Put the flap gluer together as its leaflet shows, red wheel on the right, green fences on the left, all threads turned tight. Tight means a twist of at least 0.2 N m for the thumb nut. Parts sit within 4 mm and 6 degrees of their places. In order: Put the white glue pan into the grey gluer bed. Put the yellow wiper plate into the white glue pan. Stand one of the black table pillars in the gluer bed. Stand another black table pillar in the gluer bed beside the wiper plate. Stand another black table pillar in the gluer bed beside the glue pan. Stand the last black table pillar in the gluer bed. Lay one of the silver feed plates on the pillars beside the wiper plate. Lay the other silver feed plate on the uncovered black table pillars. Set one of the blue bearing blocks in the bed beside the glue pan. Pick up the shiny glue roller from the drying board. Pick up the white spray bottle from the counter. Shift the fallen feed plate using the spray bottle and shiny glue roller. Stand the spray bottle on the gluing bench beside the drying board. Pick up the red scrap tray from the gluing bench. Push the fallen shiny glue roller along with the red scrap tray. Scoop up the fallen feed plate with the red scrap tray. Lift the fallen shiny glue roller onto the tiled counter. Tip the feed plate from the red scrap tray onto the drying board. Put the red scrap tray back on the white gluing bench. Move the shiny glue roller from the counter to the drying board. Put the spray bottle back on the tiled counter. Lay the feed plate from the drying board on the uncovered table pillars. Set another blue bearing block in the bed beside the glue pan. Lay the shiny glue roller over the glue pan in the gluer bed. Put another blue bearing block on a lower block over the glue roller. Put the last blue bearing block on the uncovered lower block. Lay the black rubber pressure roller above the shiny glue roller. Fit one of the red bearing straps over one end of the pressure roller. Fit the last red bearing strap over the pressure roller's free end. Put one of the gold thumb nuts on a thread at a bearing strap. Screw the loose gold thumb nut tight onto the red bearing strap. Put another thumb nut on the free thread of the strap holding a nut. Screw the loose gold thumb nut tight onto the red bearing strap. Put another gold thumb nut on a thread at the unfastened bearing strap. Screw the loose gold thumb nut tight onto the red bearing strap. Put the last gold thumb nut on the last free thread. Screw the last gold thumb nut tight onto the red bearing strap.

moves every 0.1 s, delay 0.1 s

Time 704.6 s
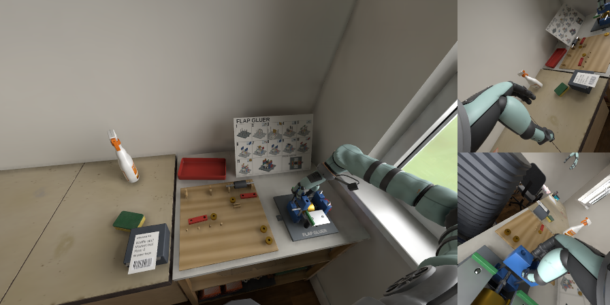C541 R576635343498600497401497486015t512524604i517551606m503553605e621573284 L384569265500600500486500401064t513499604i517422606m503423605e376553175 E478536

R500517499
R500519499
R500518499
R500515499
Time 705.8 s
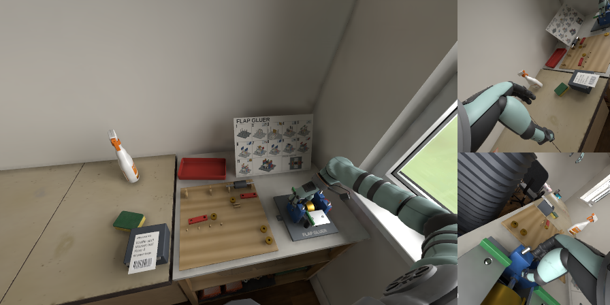C541 R576648343498600497401497486015t513524605i517552606m503553605e618582284 L384569265500600500486500401064t513499604i517422606m503423605e376553175 E478536

Rt500499500i500501500m500502500
Rt500498500i500502500m500502500
Rt500498500i500502500m500503500
Rt500495499i500506499m500505500
Rt500496499i500506499m500504500
Rt501498500
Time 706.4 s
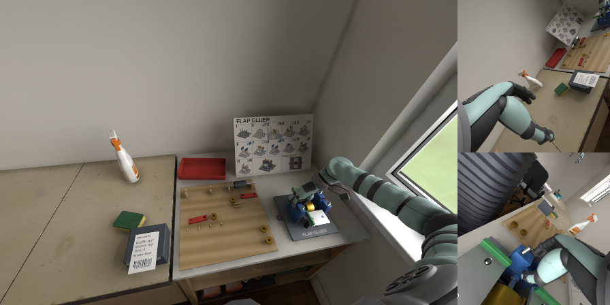C541 R576648342498600497401497486022t512521605i517555606m503557605e618582284 L384569265500600500486500401064t513499604i517422606m503423605e376553175 E478536

Ri500502500
R500498499
R500492499t500501500
R501483500
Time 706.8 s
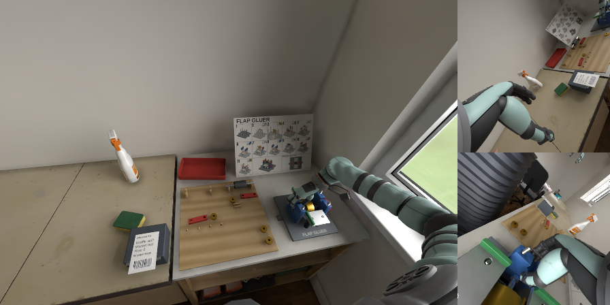C541 R576648342498600497401497486028t513519604i517560605m503559605e618582284 L384569265500600500486500401064t513499604i517422606m503423605e376553175 E478536

R500473500500501500500
R497467500500503500500t500497500i501503500m500503500
R487471506500510500500t500491500i501508500m500509500
R476482513500519500500t500490500i500509500m500510500
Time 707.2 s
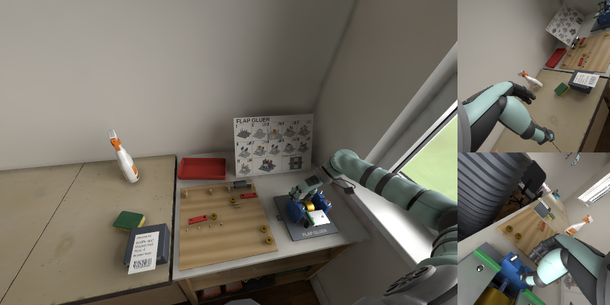C541 R575638343498600498401498488028t513519604i517560605m503560605e621575284 L384569265500600500486500401064t513499604i517422606m503423605e376553175 E478536

R466495520500527500500i500507500
R460505524501533500500
R457512525501535499500
R457515525501535500500
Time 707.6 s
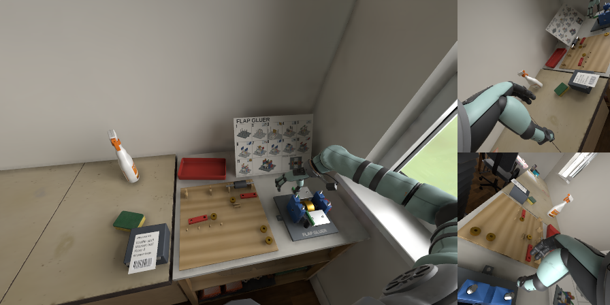C541 R561635351498600498403499526047t513510604i518569605m503569605e619575287 L384569265500600500486500401064t513499604i517422606m503423605e376553175 E478536

R456516525502535500500
R456517525502535500500
R456516525501534500500
R456516525501534499500
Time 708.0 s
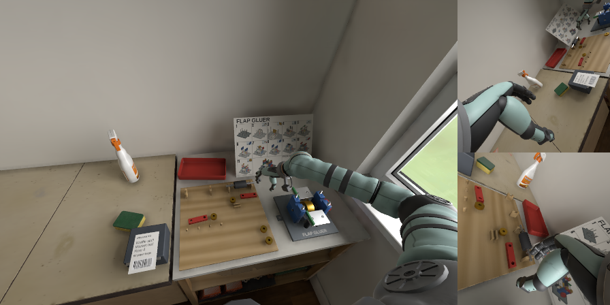C541 R543643363499600499430500572048t513509604i518569605m503570605e609583296 L384569265500600500486500401064t513499604i517422606m503423605e376553175 E478536

R461515523501532499500
R467512519501527499500
R476508513502519499500
R485505508502513499500
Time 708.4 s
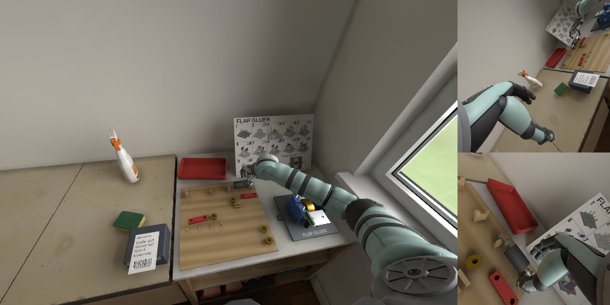C541 R526650373499600499470501595048t513509604i518569605m503570605e589598302 L384569265500600500486500401064t513499604i517422606m503423605e376553175 E478536

R493504503
R498503500500502500500
R501502500
hold
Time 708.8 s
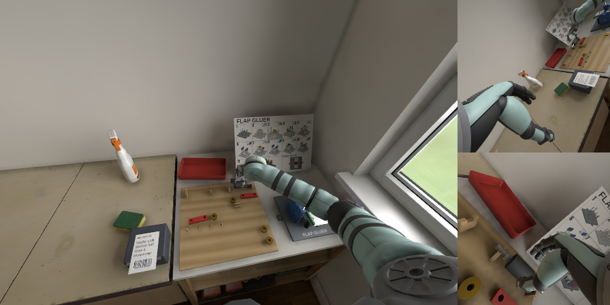C541 R521652375500600500481500598048t513509604i518569605m503570605e582601303 L384569265500600500486500401064t513499604i517422606m503423605e376553175 E478536

hold
hold
R501507499
R501515499
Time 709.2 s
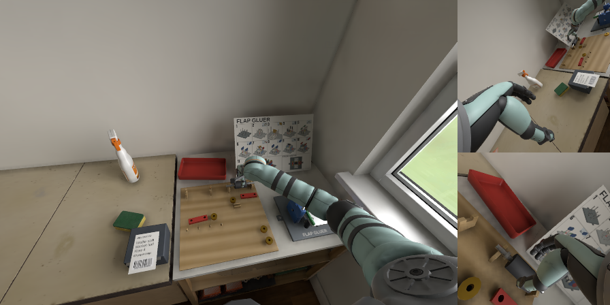C541 R522653376500600500482500598048t513509604i518569605m503570605e582601303 L384569265500600500486500401064t513499604i517422606m503423605e376553175 E478536

R501516499
R501513499t500504500i500497500m501498500
R501507500t500506500i500495500m501495500
Rt500506500i500495500
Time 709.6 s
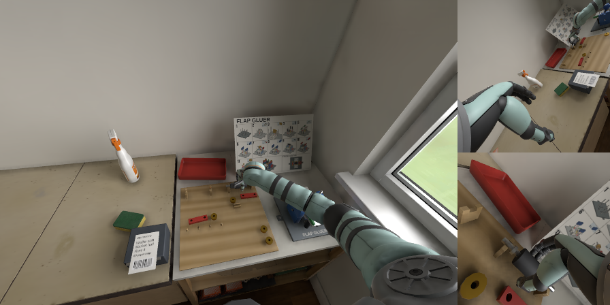C541 R522660375500600500482500598045t513510604i518568605m503569605e580603302 L384569265500600500486500401064t513499604i517422606m503423605e376553175 E478536

Rt500505500i500495500m500495500
Rt500504500i500495500m500496500
Rt500504500i500495500m500496500
Rt500504500i500495500m500496500
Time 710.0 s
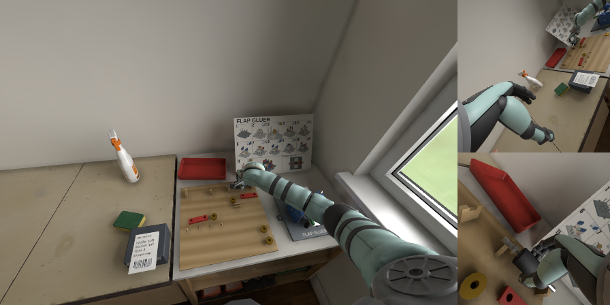C541 R522660376500600500482500598033t513516604i518562605m504563605e580603302 L384569265500600500486500401064t513499604i517422606m503423605e376553175 E478536

Rt500499500i500499500m500496500
Rt500501500i500498500m500501500
Rt501510498i500493498m500498499
Rt502520495i499488497m500496499
Rt502526492i499484495m500493498
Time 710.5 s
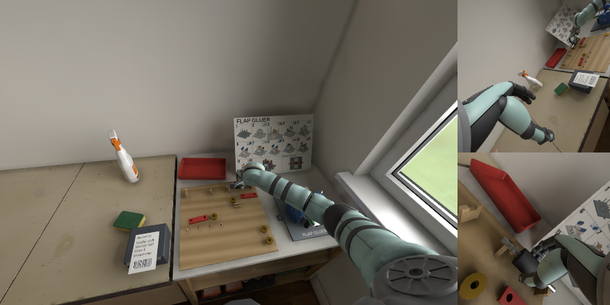C541 R522660376500600500482500598030t513517604i518560605m504561605e580603302 L384569265500600500486500401064t513499604i517422606m503423605e376553175 E478536

R501497499t502524493m500493498
R501491499t502524493i500483495m500492498
R503482498
R512473495
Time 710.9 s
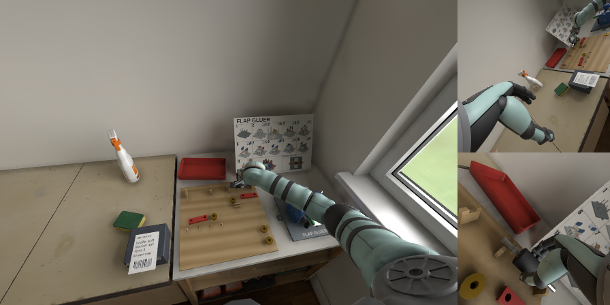C541 R522658375500600500482500598028t513519604i518559605m504560605e580603302 L384569265500600500486500401064t513499604i517422606m503423605e376553175 E478536

R523468490
R536469484
R545472480
R550477477
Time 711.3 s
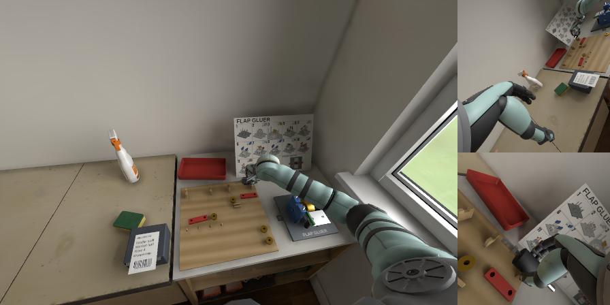C541 R534645370500600500481500598028t512518604i518559605m504560605e592599299 L385569265500600500486500401064t513499604i517422606m503423605e376553175 E478536

R552481477
R552483477
R552483476
R553484476
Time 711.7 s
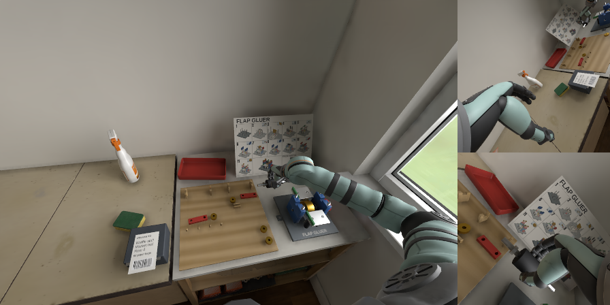C541 R556637360500600500481500598028t512518604i518559605m504560605e612587288 L384569265500600500486500401064t513499604i517422606m503423605e376553175 E478536

R553485476
R552488476500500500500
R550493477
R541504481
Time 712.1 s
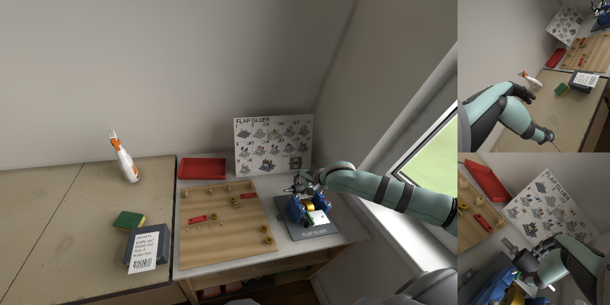C541 R578632350499600501481499598028t512518604i518559605m504560605e627568274 L384569265500600500486500401064t513499604i517422606m503423605e376553175 E478536

R530514486
R517517493
R506515497
R501508499
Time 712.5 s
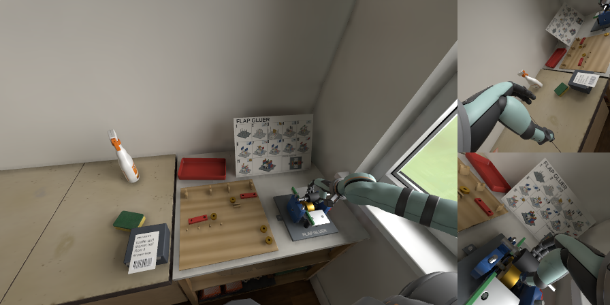C541 R589639345499600500481500598028t512518604i518559605m504560605e630563266 L384569265500600500486500401064t513499604i517422606m503423605e376553175 E478536

hold
hold
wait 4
Rt504524492
hold
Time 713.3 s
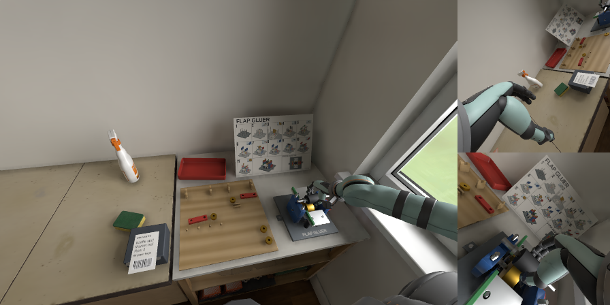C541 R589640345500600500481500598028t512518604i518559605m504560605e630565265 L384569265500600500486500401064t513499604i517422606m503423605e376553175 E478536

hold
R500499500500501499500
R500501501500503498500
R499502501501502498500
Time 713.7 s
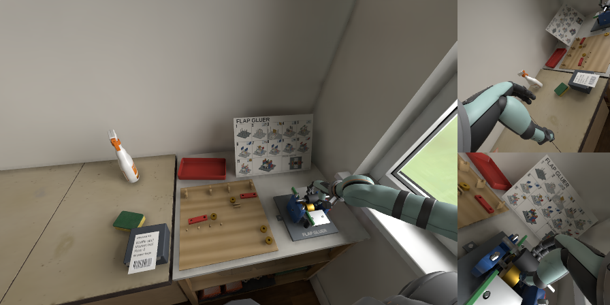C541 R590640345501600500482500598028t514519604i518559605m504560605e630566266 L384569265500600500486500401064t513499604i517422606m503423605e376553175 E478536

R499503499
R500503499
R500503499
R500503499
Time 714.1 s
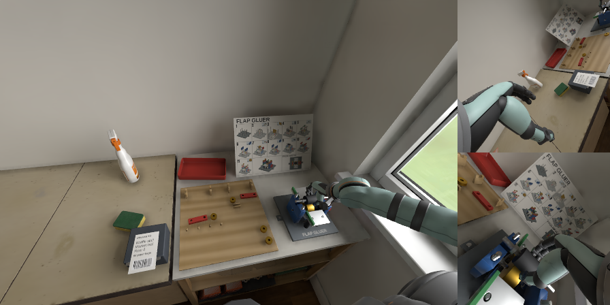C541 R589643346502600501484500599028t514519604i518559605m504560605e629569265 L384569265500600500486500401064t513499604i517422606m503423605e376553175 E478536

R501504499
R501505499t501524492m500492497
R500504499
R500502499
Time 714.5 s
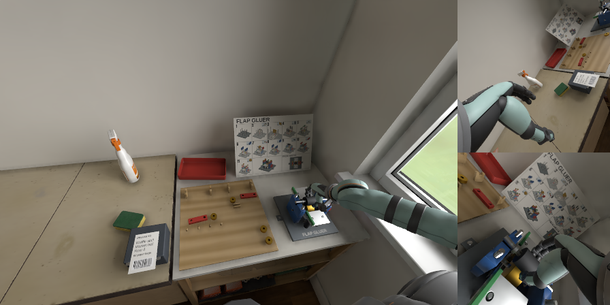C541 R590645345502600501484500599028t513519604i518559605m504560605e629572265 L384569265500600500486500401064t513499604i517422606m503423605e376553175 E478536

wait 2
R500499499t502518495i499488497m500494498
Rt500506499i500496499m500498499
Rt500499500i500501500m500501500
Rt500499500i500501500m500501500
Rt500498500i500502500m500502500
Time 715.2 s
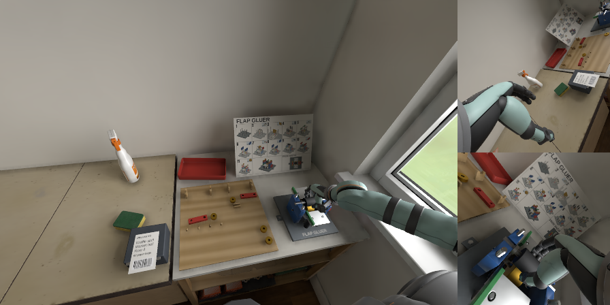C541 R589646345502600501484500599030t513517604i518560605m504561605e629572265 L384569265500600500486500401064t513499604i517422606m503423605e376553175 E478536

Rt500498500i500502500m500502500
Rt500495500i500505500m500505500
Rt500496500
Rm500502500
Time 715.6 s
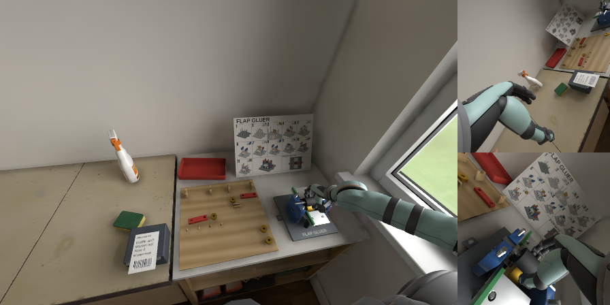C541 R589646345502600501484500599036t513515604i518563605m504564605e629573265 L384569265500600500486500401064t513499604i517422606m503423605e376553175 E478536

Rt500499500
R500497500
R500491500m500500501
R500483499
